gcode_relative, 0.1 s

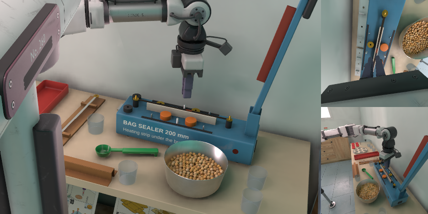R 708 -371 146, 4 -1 -100, -99 -15 -4, 9. Base. Camera -300 -310 710, 85 0 -52, 4 -100 7

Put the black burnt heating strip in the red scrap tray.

G91 G1 X-0.5 Y2.7 Z-3.9 A0.3 B0.6 C-7.0 S9.3
